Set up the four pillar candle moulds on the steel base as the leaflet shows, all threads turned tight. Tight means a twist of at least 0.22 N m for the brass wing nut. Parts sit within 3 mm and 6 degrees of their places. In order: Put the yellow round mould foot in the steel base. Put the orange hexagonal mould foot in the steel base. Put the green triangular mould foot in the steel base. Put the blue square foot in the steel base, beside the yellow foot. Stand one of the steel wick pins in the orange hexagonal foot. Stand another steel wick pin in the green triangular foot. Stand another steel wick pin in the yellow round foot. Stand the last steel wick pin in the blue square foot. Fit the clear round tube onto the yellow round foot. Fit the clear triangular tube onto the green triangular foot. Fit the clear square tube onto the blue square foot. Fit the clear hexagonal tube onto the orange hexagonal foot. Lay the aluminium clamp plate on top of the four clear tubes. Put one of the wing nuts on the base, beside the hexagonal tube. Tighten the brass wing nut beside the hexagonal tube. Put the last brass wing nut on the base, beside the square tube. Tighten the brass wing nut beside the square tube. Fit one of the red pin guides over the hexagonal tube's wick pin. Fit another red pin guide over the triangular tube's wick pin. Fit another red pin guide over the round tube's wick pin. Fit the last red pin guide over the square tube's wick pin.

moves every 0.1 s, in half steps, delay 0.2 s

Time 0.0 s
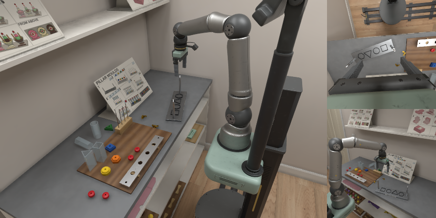C535 R519639540500600500456500410110e569561467

hold
R493504491
R481512476500500500460
R463520456500500500460
R447530437500500500480
R438536424
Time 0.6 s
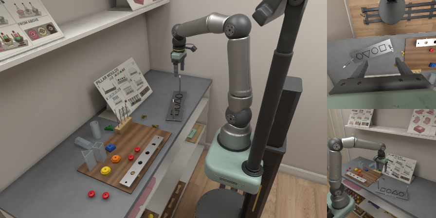C535 R513642533500600500456500410070e569561465

R438538422
R438536422
R435536420
R435538420
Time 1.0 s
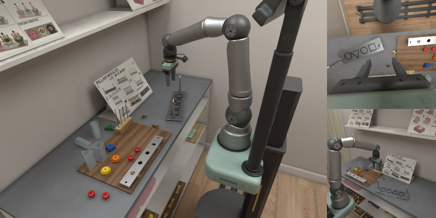C535 R501649518500600500456500410061e567561464

R436538422
R436536422
R436536422
R436538422
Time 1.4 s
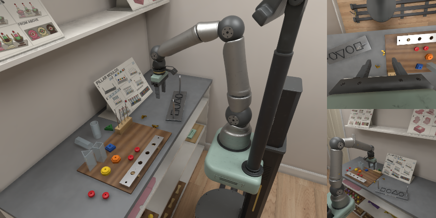C535 R484658499500600500456500410061e560562464

R436538422
R436536422
R438536422
R438538422
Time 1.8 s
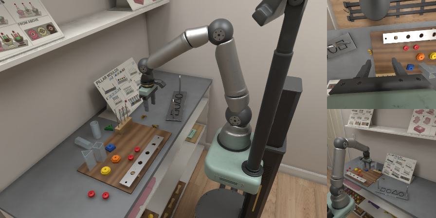C535 R472666484500600500456500410061e550565466

R435538420
R435536420
R436536422
R436538422
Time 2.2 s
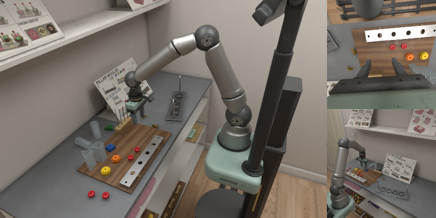C535 R456675464501600500456500410061e536571465

R436538422
R438538422
R438538422
R438540424
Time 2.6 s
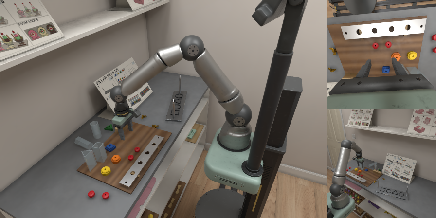C535 R443682449501600500456500410061e521579460

R438540424
R438544424
R440548426
R452546441
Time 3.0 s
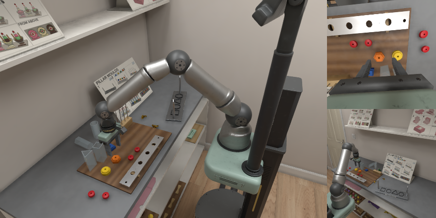C535 R429691433501600500456500410061e507592452

R468538461
R484524480
hold
hold
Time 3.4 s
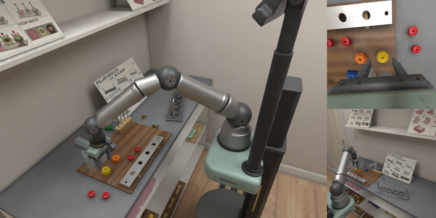C535 R421700423501600500456500410061e500603446

R500500502
hold
hold
R500504500
R498522500e491514507
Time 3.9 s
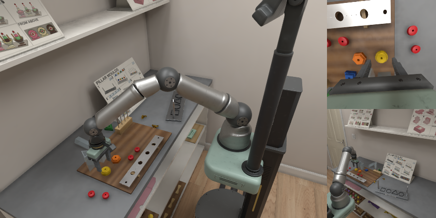C535 R421700423500600500456500410061e500603446

R496544502
R494548505
R498540500
R500522500
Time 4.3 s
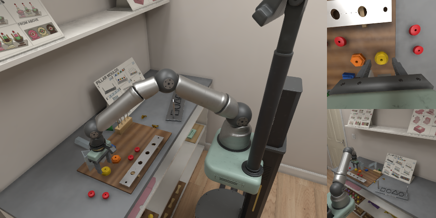C535 R421707424500600500456500410061e497607447

hold
R500500500
R500500500500500500460
R500500500500500500460
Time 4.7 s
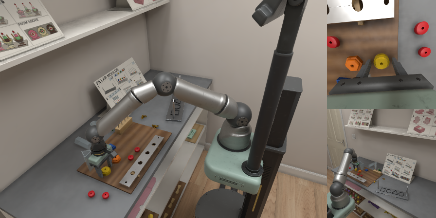C535 R421710424500600500456500410061e496608447

R500500500500500500460
R500500500500500500490
R500500500500500500490
R500500500500500500490
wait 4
R502480504
R509458511
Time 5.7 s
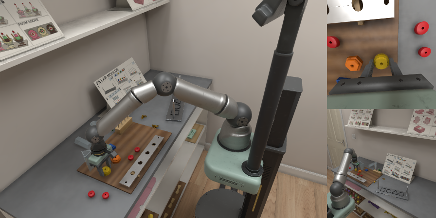C535 R420710424500600500456500410044e496608447

R526446538500502500500
R543448566
R555460585500504500500
R561474588500506498500
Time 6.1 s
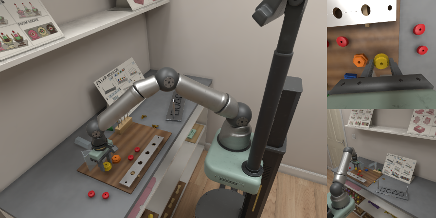C535 R424702429500600500456500410044e503598452

R562484590500506498500
R562486592500506500500
R562490592500504500500
R562494592500504498500
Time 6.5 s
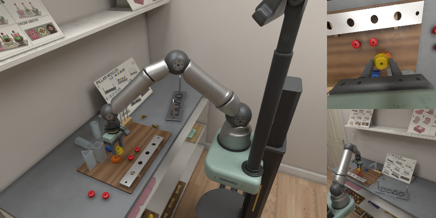C535 R438696449500600500452500412044e514586461

R562496594500506498500
R562494594500506500500
R562494592502506500500
R562494592502506500500
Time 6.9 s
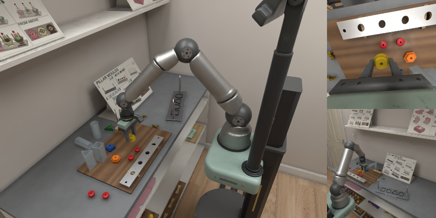C535 R452695469500600499449499414044e524579470

R562496592500506498500
R562496592500506498500
R562496592500506500500e540486536
R562494592500506500500
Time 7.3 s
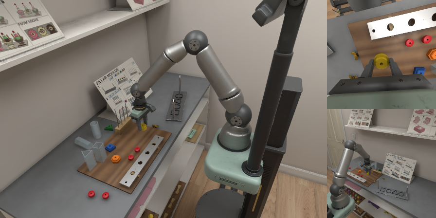C535 R468693492500600500445500417044e533575476

R562494594500506500500
R562496592
R562496592502506500500
R562494592
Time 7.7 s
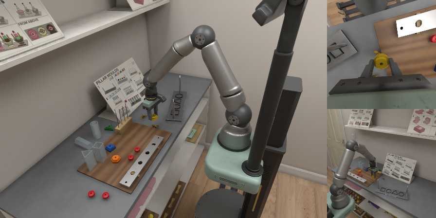C535 R482692512500600500442500419044e542572483

R562496592500506498500
R562498594500506498500
R562504594500506500500
R562506592500506500500
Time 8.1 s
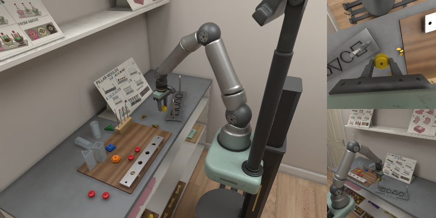C535 R494692530500600500438500422044e548573490

R562516590500506500500
R557526585
R540534558
R521536532
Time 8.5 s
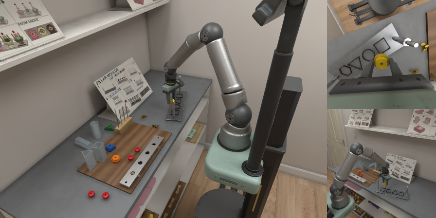C535 R509695552500600499435499424044e552576499

R507522513
hold
hold
R500500498
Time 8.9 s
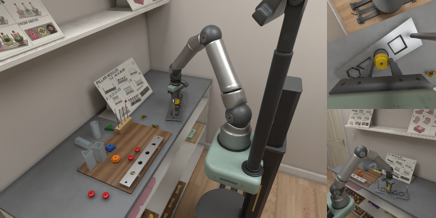C535 R512700556500600500435500424044e552579503

hold
hold
hold
R500522500
R502544500502502500500
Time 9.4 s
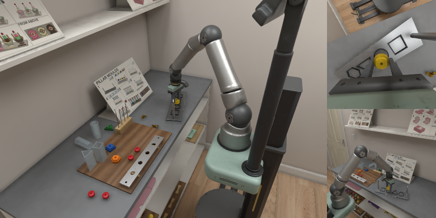C535 R512700556500600500435500424044e552579503

R502546500
R500534498
R500518500
R500506500
